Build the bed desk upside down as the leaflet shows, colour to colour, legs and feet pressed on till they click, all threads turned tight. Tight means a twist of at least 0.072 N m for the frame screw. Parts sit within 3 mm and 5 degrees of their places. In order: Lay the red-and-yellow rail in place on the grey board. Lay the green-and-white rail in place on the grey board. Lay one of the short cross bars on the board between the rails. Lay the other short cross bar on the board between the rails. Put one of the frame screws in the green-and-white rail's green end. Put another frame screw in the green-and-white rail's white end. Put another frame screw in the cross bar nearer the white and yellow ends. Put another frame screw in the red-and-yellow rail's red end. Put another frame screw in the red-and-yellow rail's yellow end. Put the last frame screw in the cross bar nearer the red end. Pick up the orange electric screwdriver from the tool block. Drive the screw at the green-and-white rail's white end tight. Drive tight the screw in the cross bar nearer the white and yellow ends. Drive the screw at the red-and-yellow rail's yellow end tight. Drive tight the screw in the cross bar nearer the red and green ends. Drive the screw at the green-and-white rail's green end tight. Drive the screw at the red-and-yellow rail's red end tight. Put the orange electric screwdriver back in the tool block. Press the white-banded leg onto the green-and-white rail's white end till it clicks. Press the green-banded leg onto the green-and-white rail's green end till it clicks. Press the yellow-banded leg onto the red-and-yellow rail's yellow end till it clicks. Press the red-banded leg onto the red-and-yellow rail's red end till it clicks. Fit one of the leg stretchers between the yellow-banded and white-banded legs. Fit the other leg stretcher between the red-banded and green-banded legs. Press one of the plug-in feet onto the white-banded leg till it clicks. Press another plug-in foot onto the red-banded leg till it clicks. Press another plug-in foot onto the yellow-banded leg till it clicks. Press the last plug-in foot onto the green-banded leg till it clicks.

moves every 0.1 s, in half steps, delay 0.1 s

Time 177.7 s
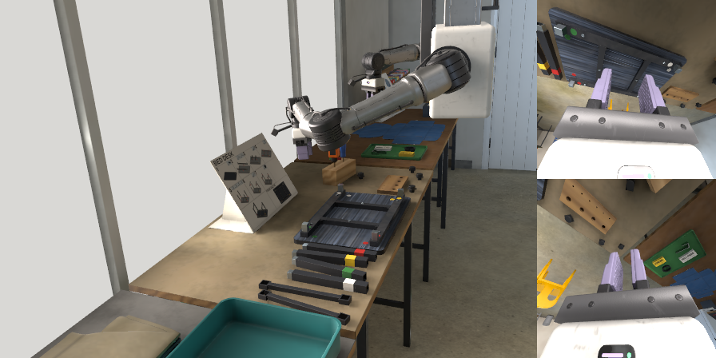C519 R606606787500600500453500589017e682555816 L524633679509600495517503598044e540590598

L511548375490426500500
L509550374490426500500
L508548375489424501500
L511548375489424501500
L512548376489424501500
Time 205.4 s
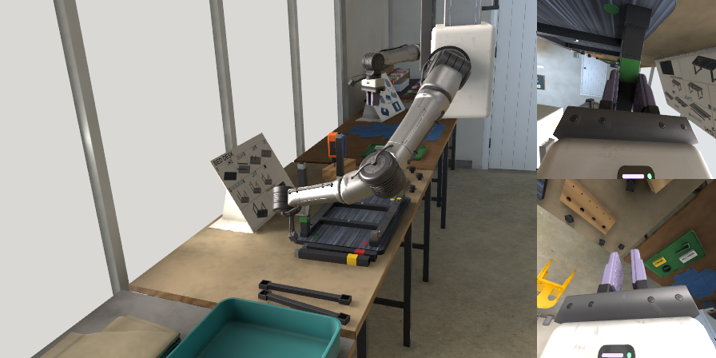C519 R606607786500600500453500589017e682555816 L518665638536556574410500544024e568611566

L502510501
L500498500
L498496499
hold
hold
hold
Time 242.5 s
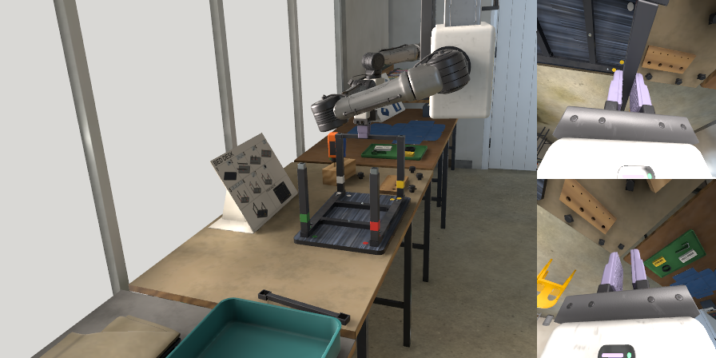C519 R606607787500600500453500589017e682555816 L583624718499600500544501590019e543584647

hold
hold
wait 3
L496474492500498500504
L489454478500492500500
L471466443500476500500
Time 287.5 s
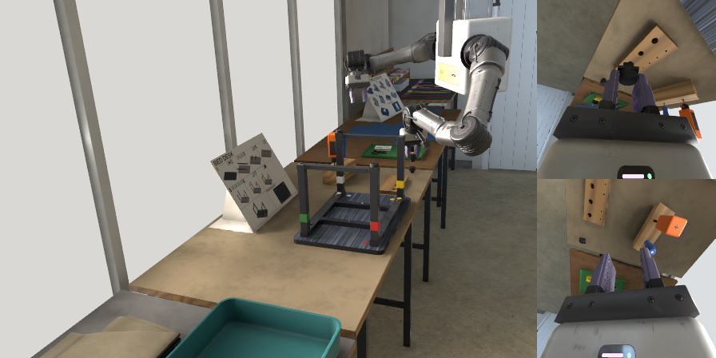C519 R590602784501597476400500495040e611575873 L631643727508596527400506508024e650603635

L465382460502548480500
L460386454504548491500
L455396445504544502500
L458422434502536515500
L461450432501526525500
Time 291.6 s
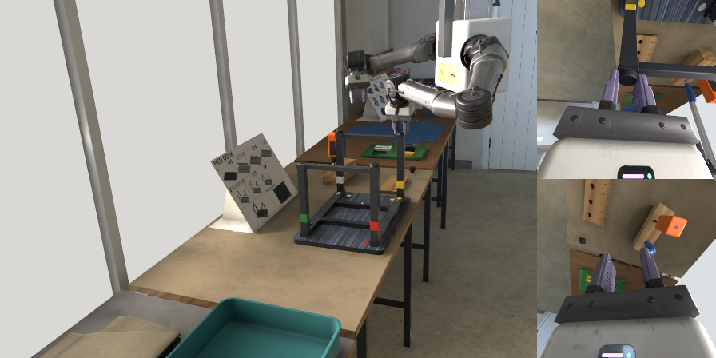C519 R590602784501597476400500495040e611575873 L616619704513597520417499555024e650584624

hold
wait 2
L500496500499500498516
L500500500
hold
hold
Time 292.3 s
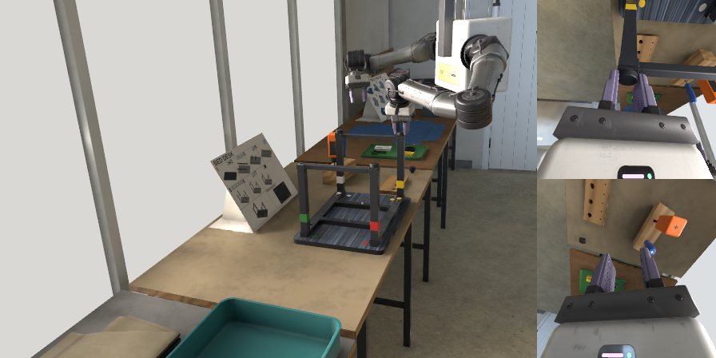C519 R590602784501597476400500495040e611575872 L616619704513597520417500555034e650584624

hold
hold
L500474504
L499452519502496499500
L494462559508490498500
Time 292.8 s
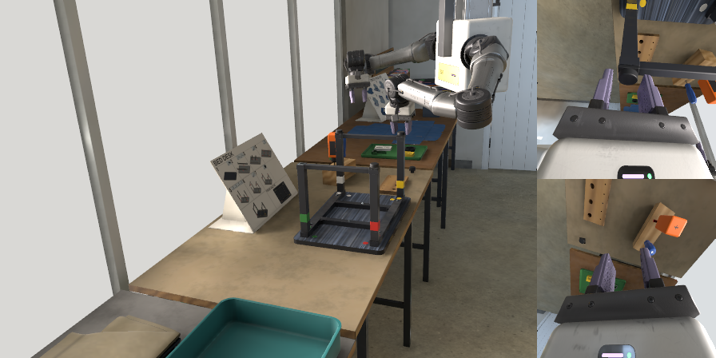C519 R590602784501597476400500495040e611575873 L616615705514597520416500555040e648583625

L491490597512486493500
L498514621517484493500
L511526623519482493500
L528540618520482495500
L540548611521482497500
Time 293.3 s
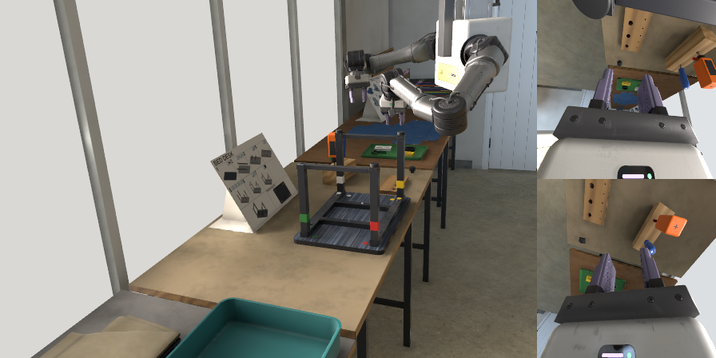C519 R590602784501597476400500495040e611575872 L616615731515593534410498543040e634595642

L552558602520484498500
L561566590520486498500
L565576578518486499500
L567582568513488499500
L565586564511488498500
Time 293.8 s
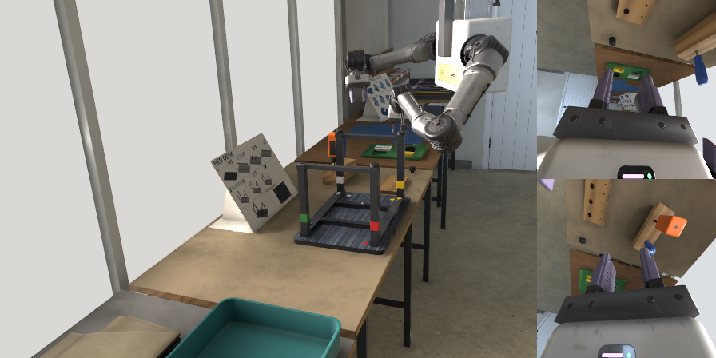C519 R590602784501597476400500495040e611575872 L630632755510586550405494530040e640615655

L558588566508490498500
L552590570503492498500
L546590573499492498500
L538588578496492498500
L531584579494494497500
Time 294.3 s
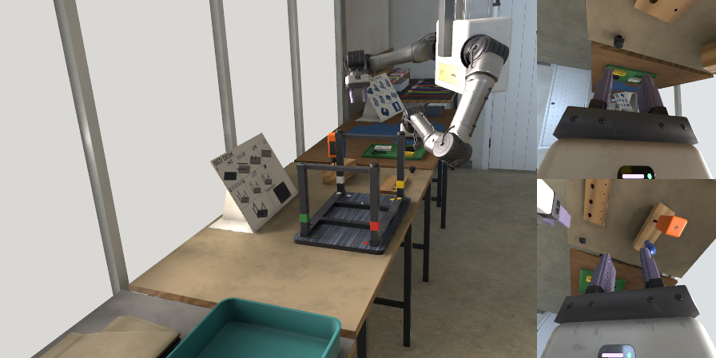C519 R590602784501597476400500495040e611575872 L644655773508584554403495522040e652632670

L526574573489496497500
L520562560489496497500
L515546542492496498500
L510532529495498499500
L507518517496500500500
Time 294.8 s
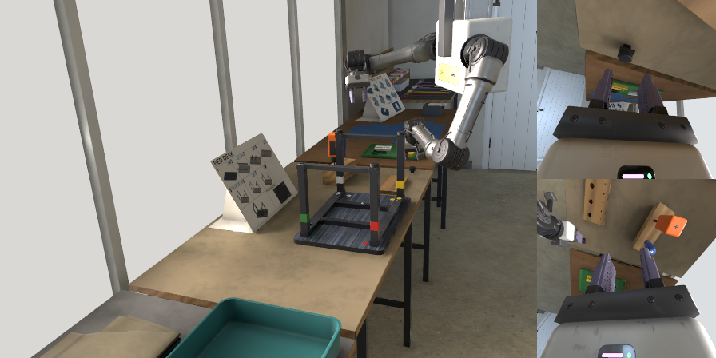C519 R590602784501597476400500495040e611575872 L650671789508587548402499518040e655638686

L504512511497500499500
hold
hold
hold
hold
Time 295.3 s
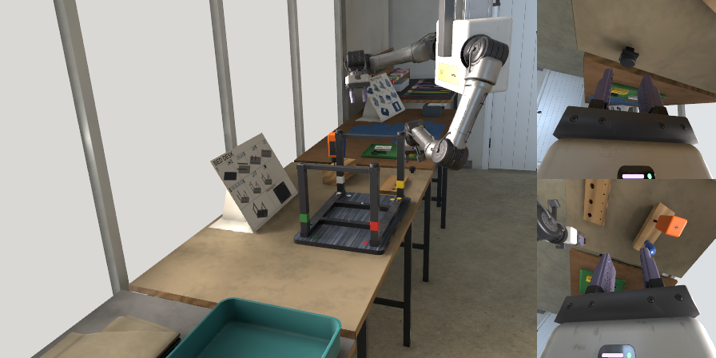C519 R590602784501597476400500495040e611575872 L651674791509588546402500518040e656639688

hold
L503520512
L504540523500502500500
L506546527
L505538520
L503524510
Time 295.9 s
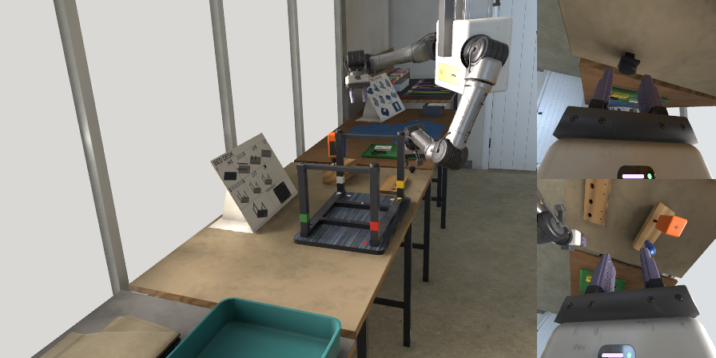C519 R590602784501597476400500495040e611575872 L651681795509588546402500519040e657640693

hold
L500500500
L500498500498500501460
hold
L500500500500500500500
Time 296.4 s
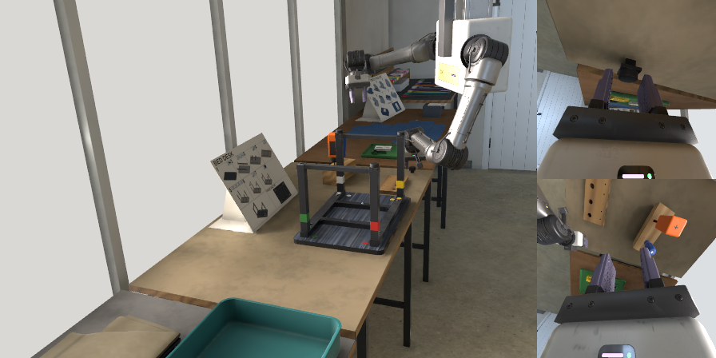C519 R590602784501597476400500495040e611575872 L652683796509588546402500519040e658640693

hold
hold
hold
hold
hold
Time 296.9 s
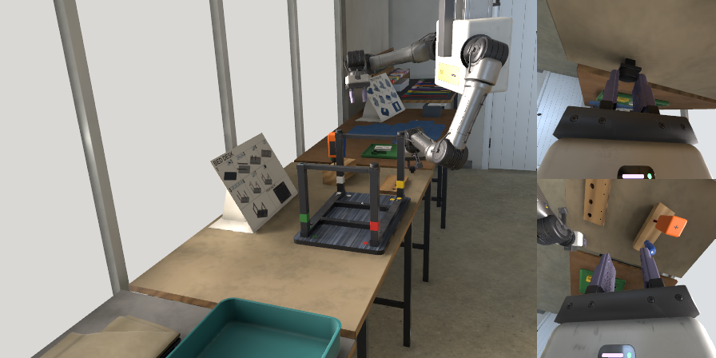C519 R590602784501597476400500495040e611575872 L652683796509588546402500519024e658640693

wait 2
L497468490
L492434477
L484412452503502501500
L476408431504502500500
L469406418
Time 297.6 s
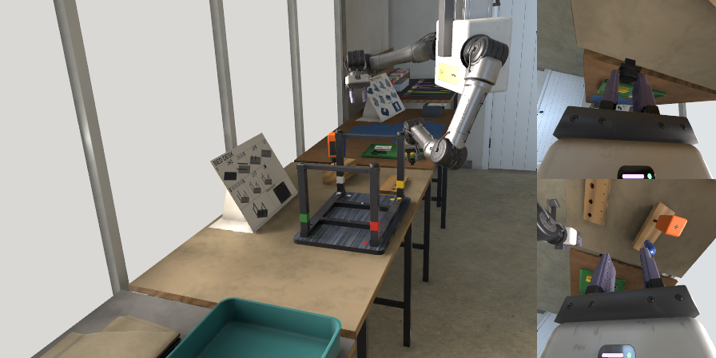C519 R590602784501597476400500495040e611575873 L649667787509588548402499520024e653637684

L465406419502498499500
L458406423503496498500
L453406423502494496500
L446408422501492497500
L442410423499490498500
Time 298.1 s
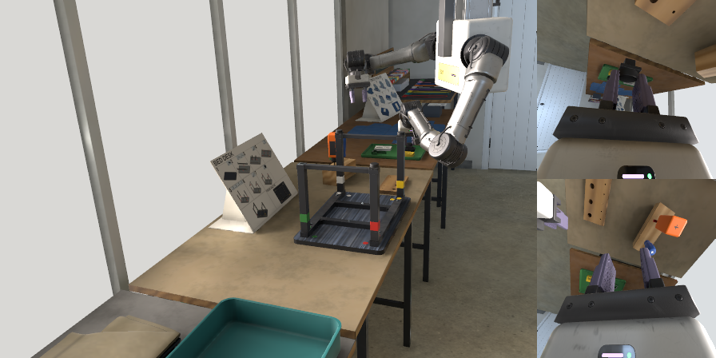C519 R590602784501597476400500495040e611575873 L638643766508587549401501516024e645626666

L436416424500488496500
L431420424499486494500
L424426424497482495500
L419430424497480495500
L417438423497478495500
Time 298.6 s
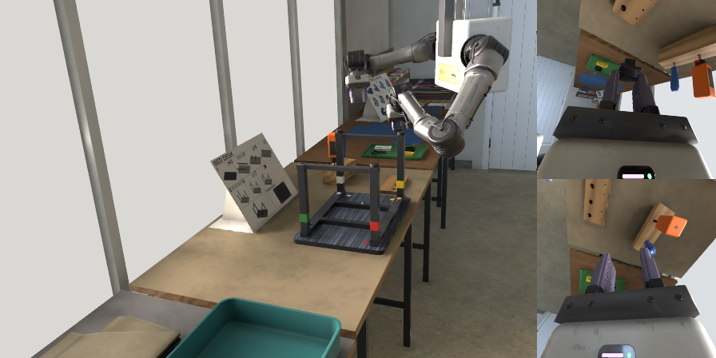C519 R590602784501597476400500495040e611575873 L620622747505587549400505502024e639610650

L413442421497476495500
L410450420497472495500
L408456417496470493500
L407466415494470494500
L406472413495468496500
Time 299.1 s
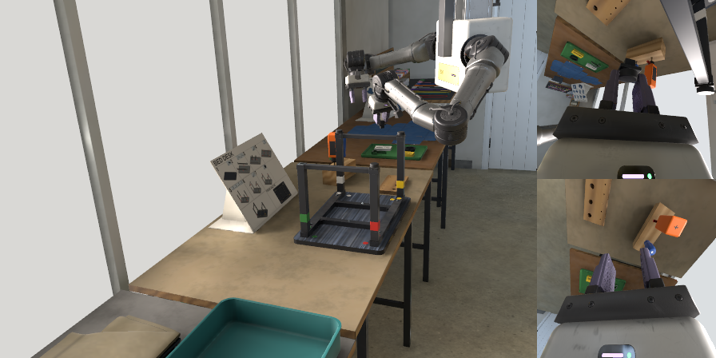C519 R590602784501597476400500495040e611575873 L597610725498588547403510477024e639597639

L407480410495466496500
L408488405495464496500
L407494403495464496500
L410500404494462497500
L411504401495462499500
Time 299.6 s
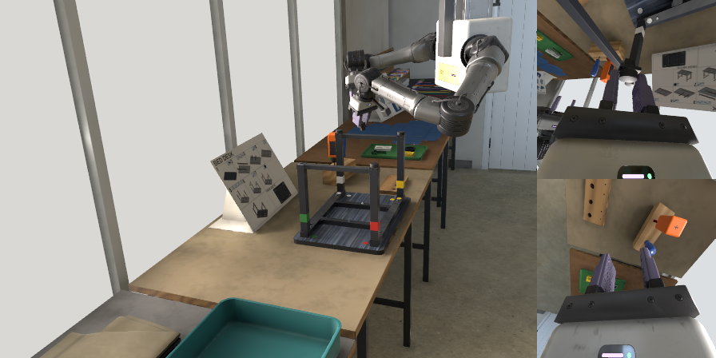C519 R590602784501597476400500495040e611575873 L573607701488590541416513448024e640590634

L411506401496462500500
L411508401497462502500
L409506402495464503500
L409504402496464505500
L407502403496464505500
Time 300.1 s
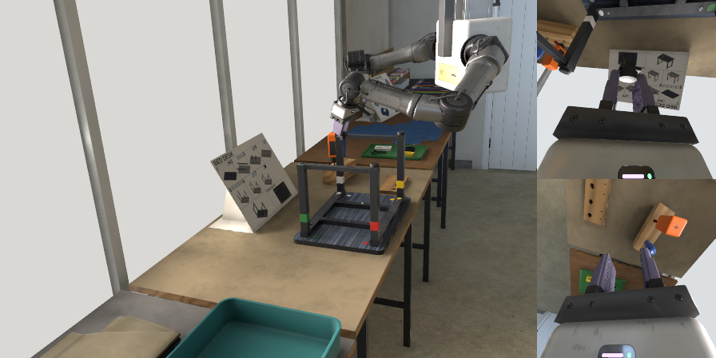C519 R590602784501597476400500495040e611575872 L550608675475591533437510423024e636586635

L407502403497466506500
L406500404495468507500
L407500406494470510500
L408498408493472511500
L417502416493478511500
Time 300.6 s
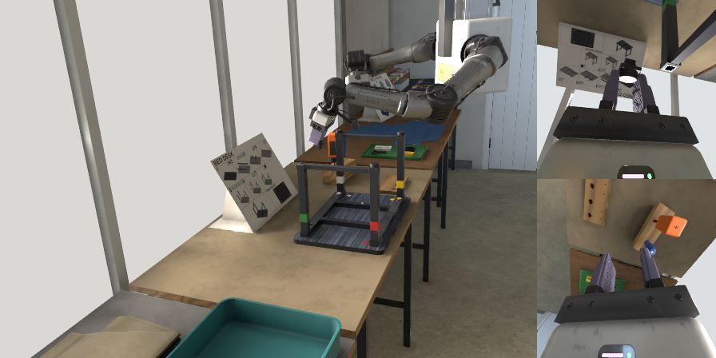C519 R590602784501597476400500495040e611575872 L527607650462590521460505409024e625580643

L430506430494482510500
L453518455495488507500
L474526476496494505500
L490526490
L496518498498498501500
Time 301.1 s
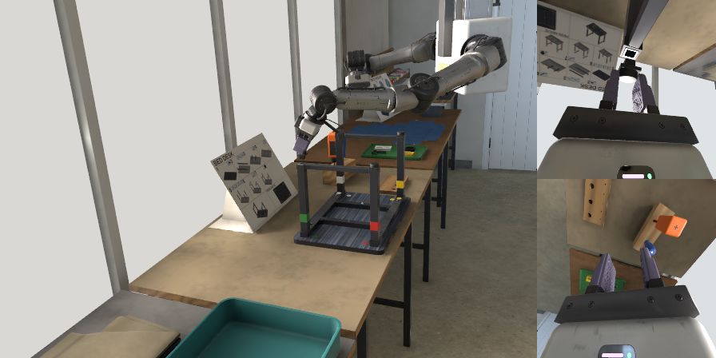C519 R590602784501597476400500495040e611575872 L516612639456588515468500405024e616574652

L498510501
L498506501500500500500
hold
hold
hold
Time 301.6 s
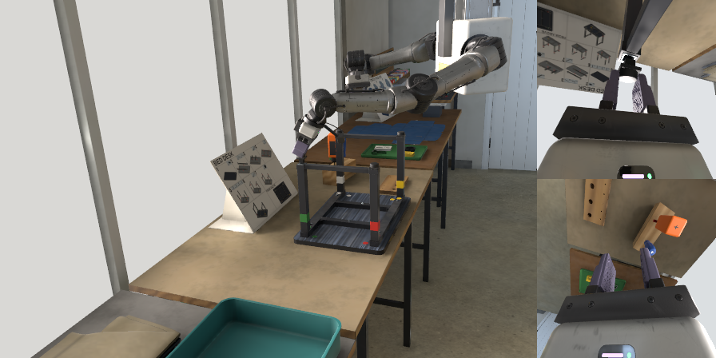C519 R590602784501597476400500495040e611575872 L516613639455588515469500405024e615574653

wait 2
L501502502
L501504502
L501508502
L498510501
L498512501
L500510500
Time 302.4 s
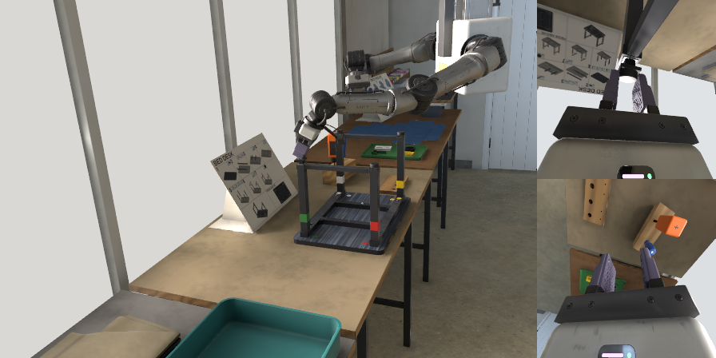C519 R590602784501597476400500495040e611575872 L516615639455588515469500405024e615575653

L502508499
hold
hold
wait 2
L500508500
L500516500
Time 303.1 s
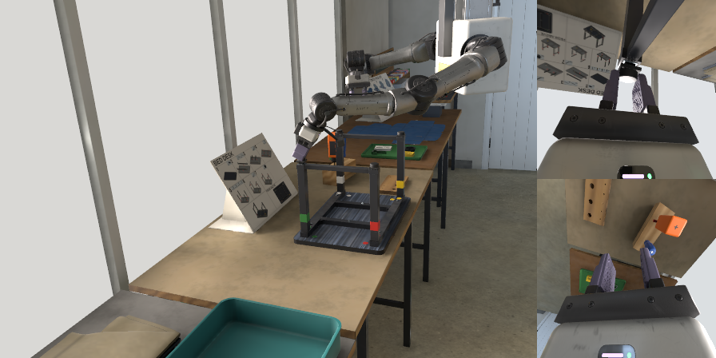C519 R590602784501597476400500495040e611575872 L516616639455588515469500405024e615576653

L500520500
L500520500
L498526501
L499532503
hold
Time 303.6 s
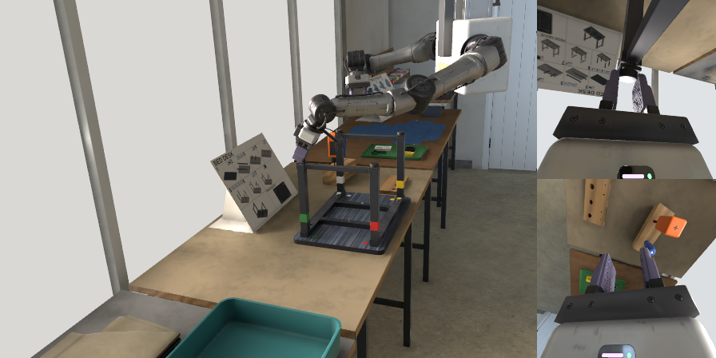C519 R590602784501597476400500495040e611575872 L515617639456588516468501405024e615575655

hold
hold
L501522502
L503512501
L503504501
L504496500
